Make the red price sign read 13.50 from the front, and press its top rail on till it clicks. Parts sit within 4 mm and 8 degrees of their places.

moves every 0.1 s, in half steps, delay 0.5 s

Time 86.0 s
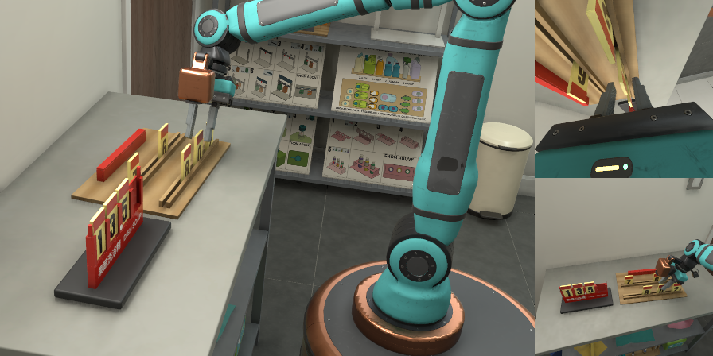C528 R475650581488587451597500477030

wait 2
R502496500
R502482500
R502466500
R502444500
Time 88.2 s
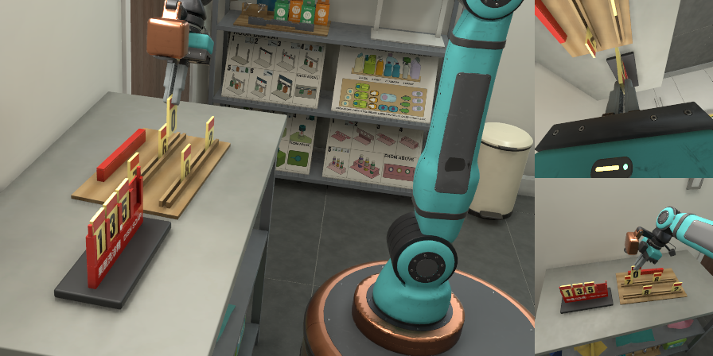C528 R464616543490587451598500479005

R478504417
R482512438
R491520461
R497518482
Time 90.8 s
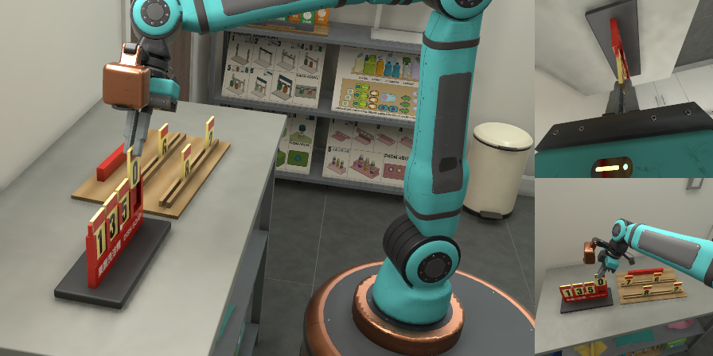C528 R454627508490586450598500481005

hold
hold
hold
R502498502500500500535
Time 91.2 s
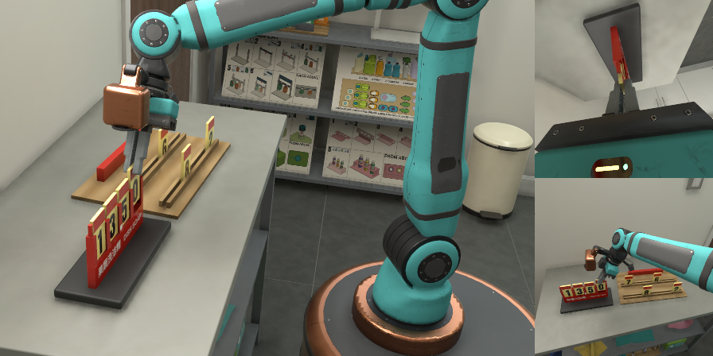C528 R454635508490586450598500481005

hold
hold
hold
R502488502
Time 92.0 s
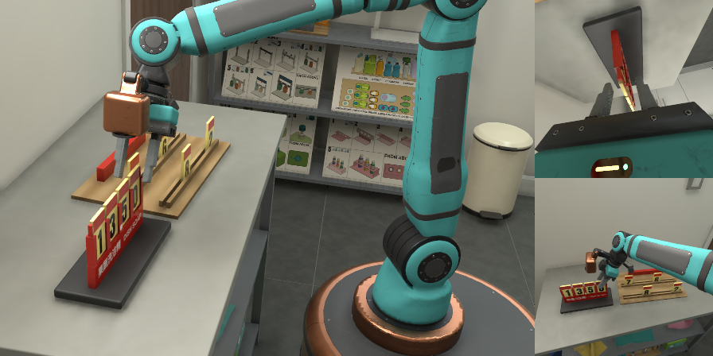C528 R454637508490586451598500481040

R476464598498502500500
R472496617
R470518626498502500500
R470530626498502500500
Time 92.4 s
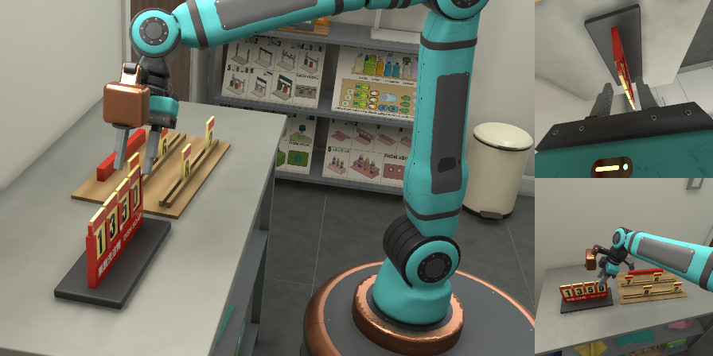C528 R454632509490586451598500481040

R470536626
R470538624500504500500
R471538625500504500500
R472540620
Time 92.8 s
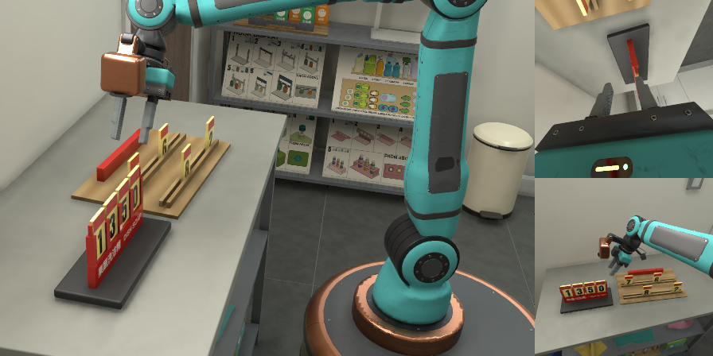C528 R449627526490586450598500480040

R472540617500502500500
R475540608500502500500
R477542597
R481544586
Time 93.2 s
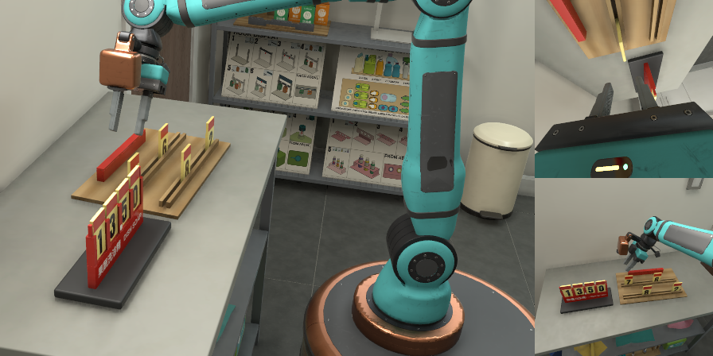C528 R443633548489585449598500478040

R482546574
R488546554
R493544532
R499534513
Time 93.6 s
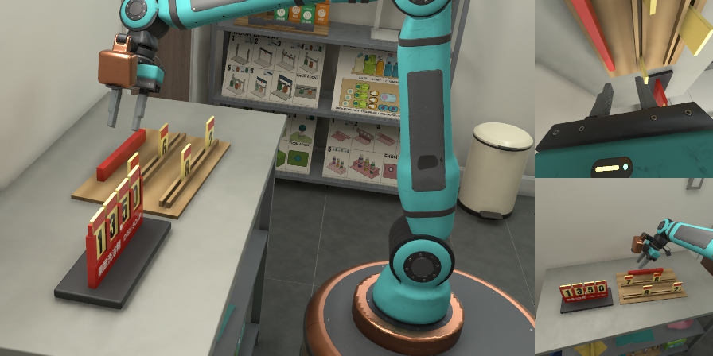C528 R438641568488585448597499477040

R501518504
hold
hold
hold
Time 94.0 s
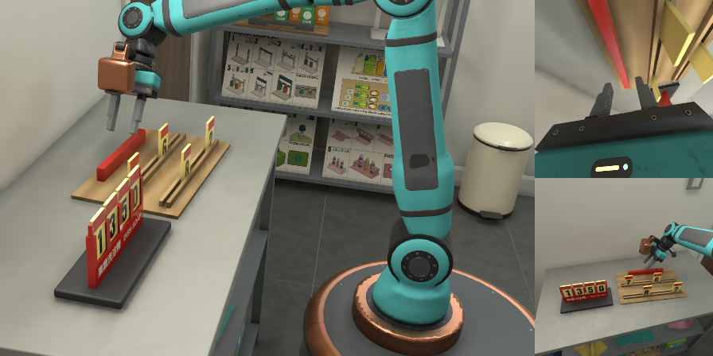C528 R435649580488585448597499477040

hold
hold
R501498498
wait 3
R502506500
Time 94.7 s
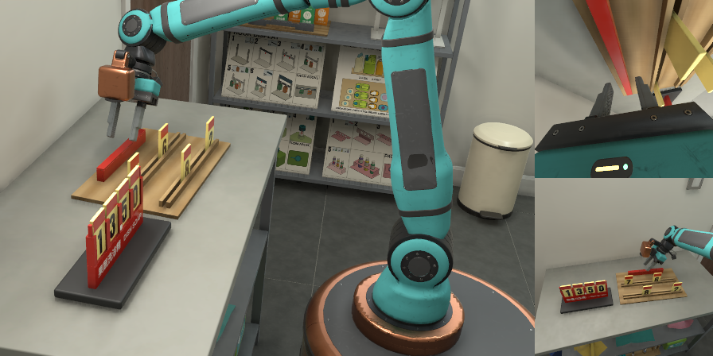C528 R435653581488585449597500477040

R502516500
R502530500
R502538500
R502538500
R502528500
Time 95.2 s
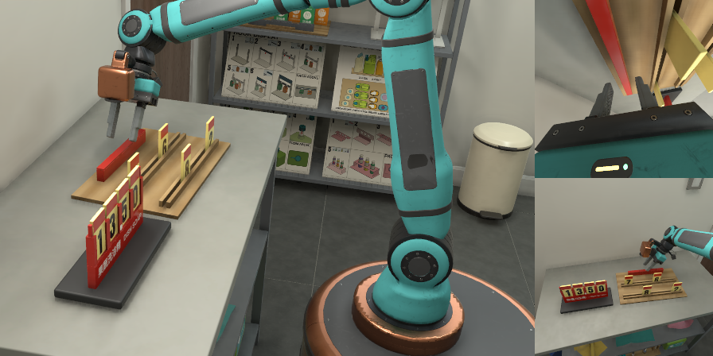C528 R435653581488585449597500477040

R502514500
hold
hold
R502498500
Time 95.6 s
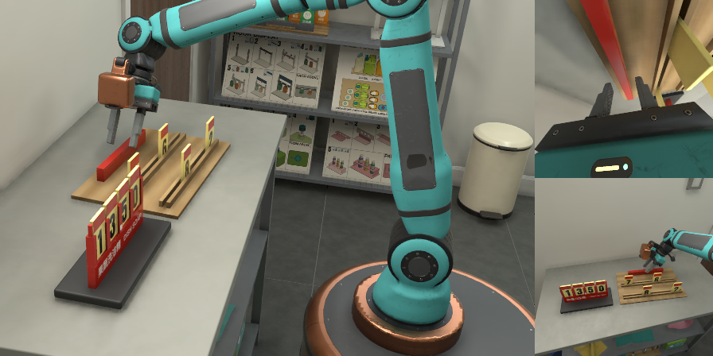C528 R435657581488585449597500477040

hold
R502498500500502500460
hold
hold
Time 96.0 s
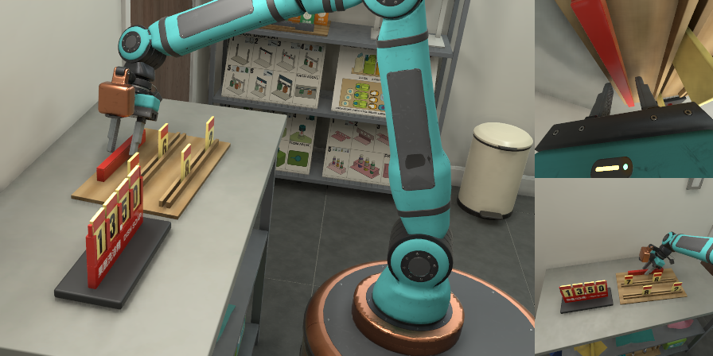C528 R435661580488585449597500477040

hold
R502494500
R502482500
R503464495
R507442469500498502500
R512428439
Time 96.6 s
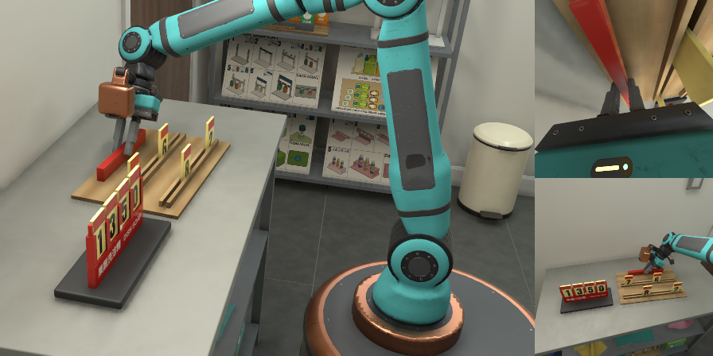C528 R435661580488585449597499476015

R515426408
R519434391498498500500
R522444382
R523450378498496500500
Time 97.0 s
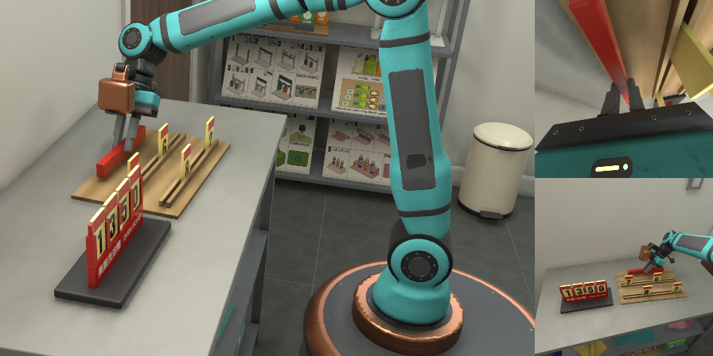C528 R435658580488585449597500476015

R523454376
R523456374
R524456374498498500500
R524456374
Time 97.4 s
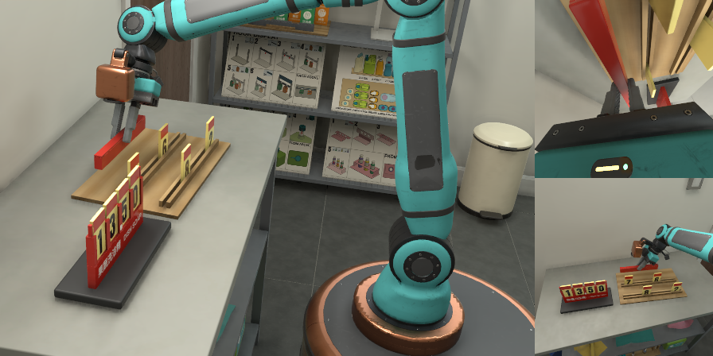C528 R438646564488585449597500477015

R523456377498498500500
R523456377
R522456379498498500500
R522460381
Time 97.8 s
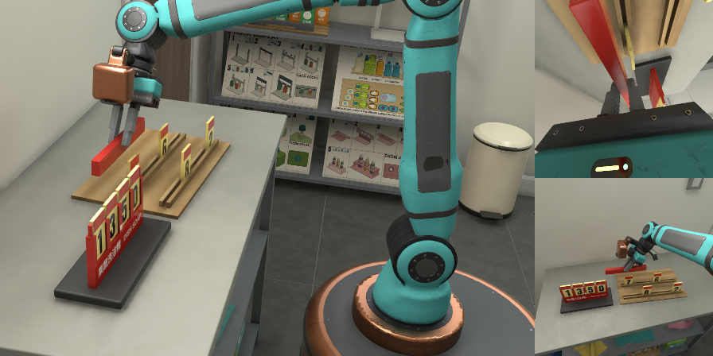C528 R441638542488585449598500479015

R521464385498496500500
R519468392
R517476403
R516484413
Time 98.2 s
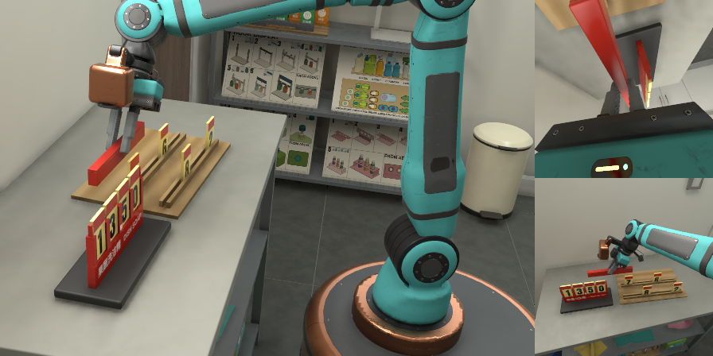C528 R445631520489585449598500479015

R514498436
R511510459500500500500
R507512480
R503508493
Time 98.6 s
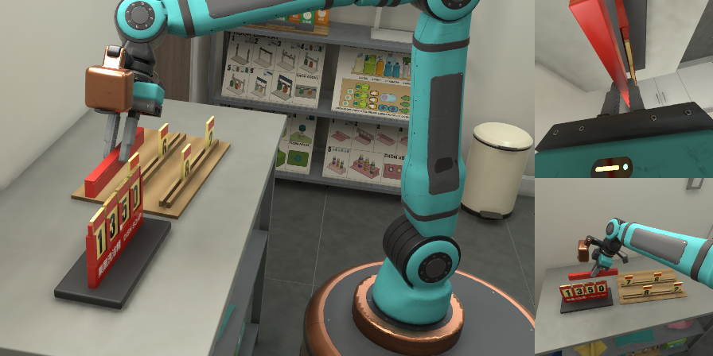C528 R448625500490585448598500481015

hold
hold
hold
hold
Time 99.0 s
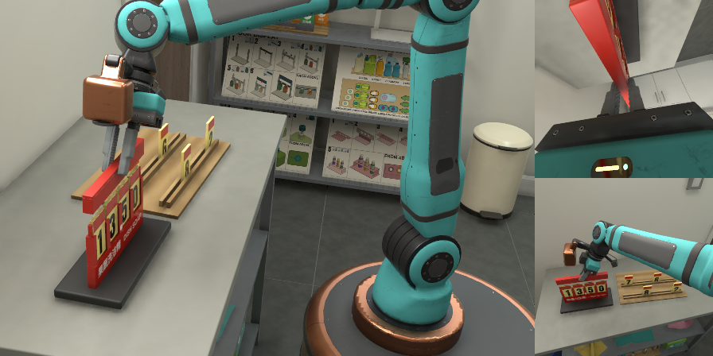C528 R450626489490585448598500481015

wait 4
R504504501
R504512501
R504518501
R502520502
R502524502
R502526502
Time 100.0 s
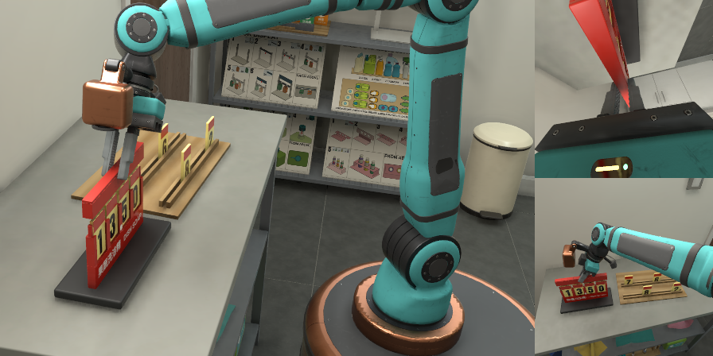C528 R450627489490585448598500481015

R502524502
R502520502
R502514502
R502510502
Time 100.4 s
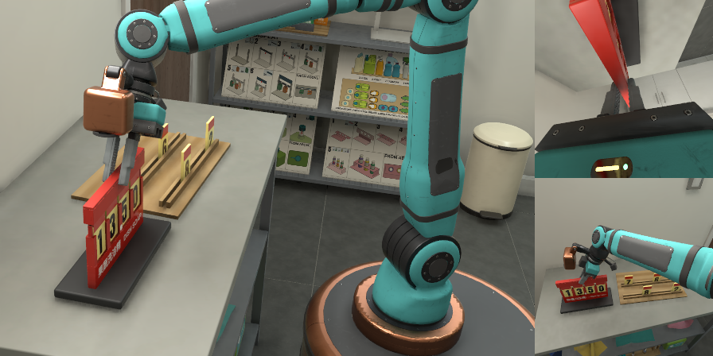C528 R451630489490585448598500481015

R502500500
R502494500
R502492500
hold
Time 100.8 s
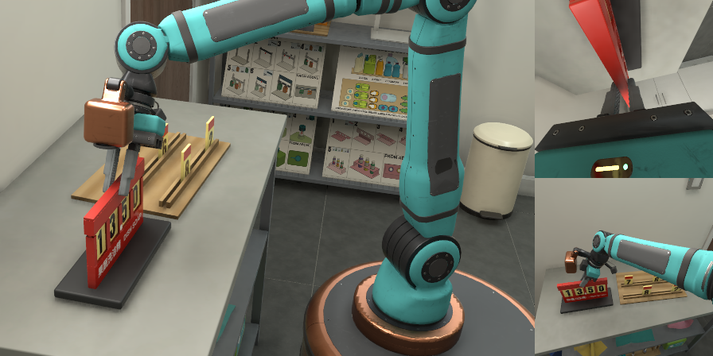C528 R451635489490585448598500481015

hold
R502492502500500502525
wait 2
R502496502500500500500
R502488500
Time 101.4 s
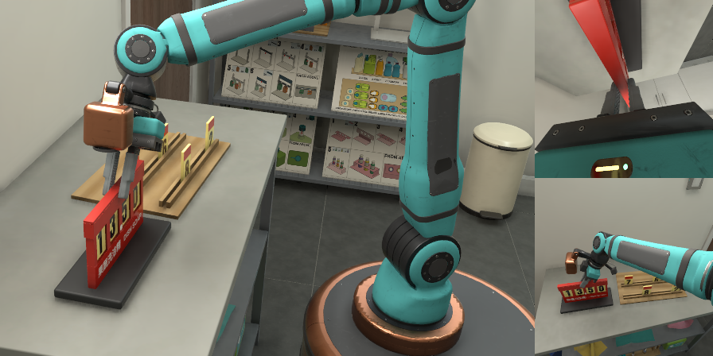C528 R450636489490585448598500481015

R502472502
R508444500
R520414498
R546402493
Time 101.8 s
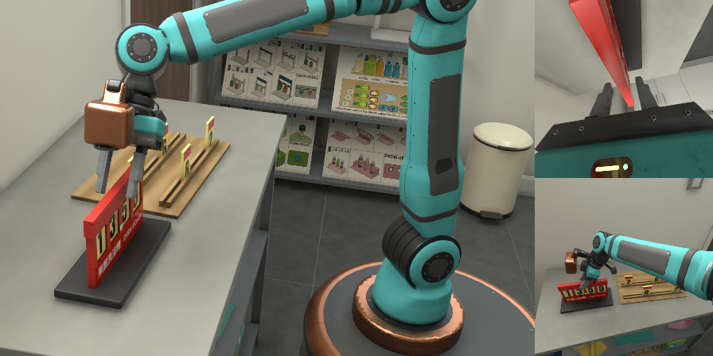C528 R450635489490585448598501481040

R579412485
R588436483
R579458487
R551476492
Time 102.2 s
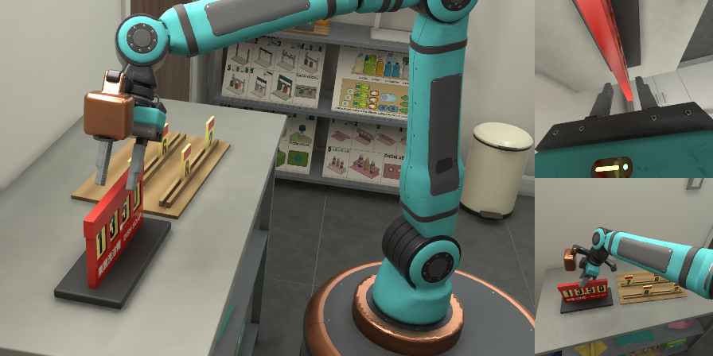C528 R451629489490585448598500481040

R526490497
hold
hold
hold
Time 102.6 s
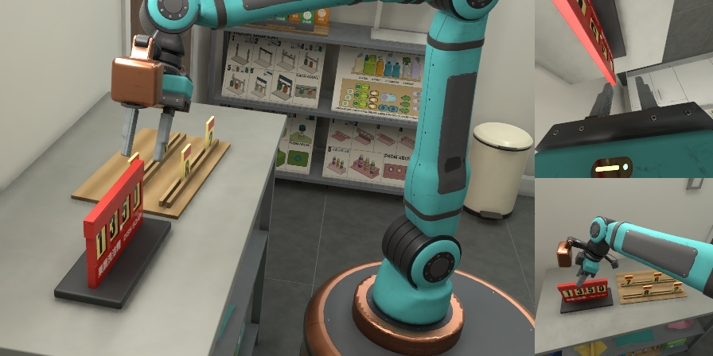C528 R463615486489585448598501481040

hold
hold
hold
hold
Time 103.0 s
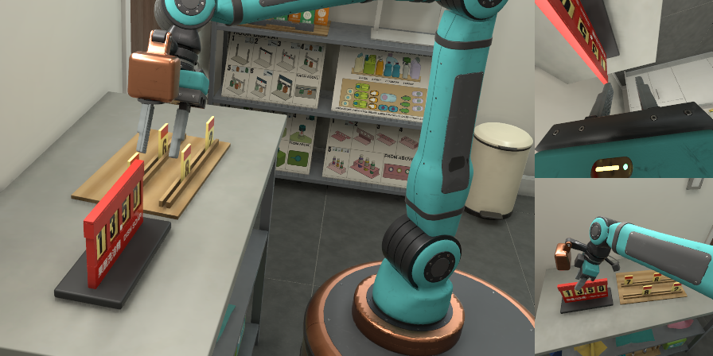C528 R468614486490585448598500481040

hold
hold
hold
hold
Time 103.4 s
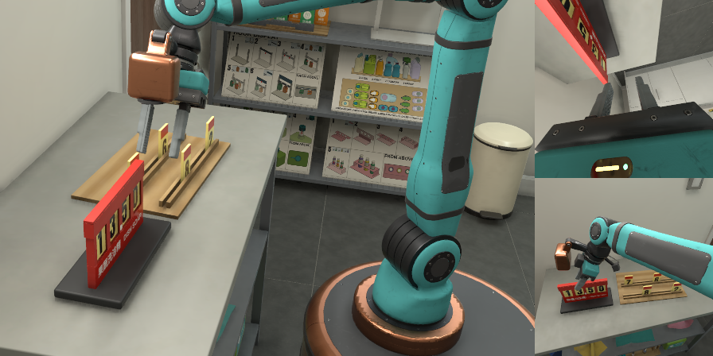C528 R468614485490585448598500481040

hold
hold
hold
hold
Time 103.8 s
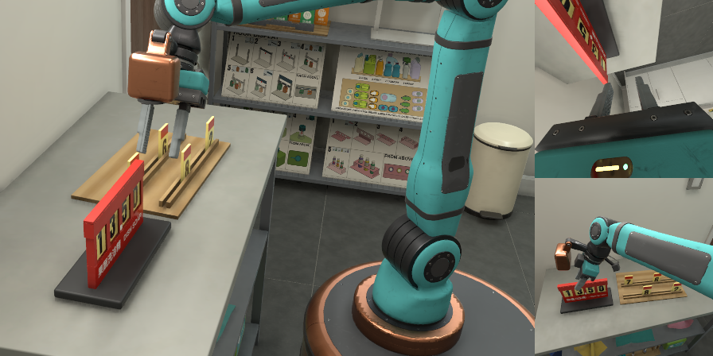C528 R468614485490585448598500481040

done
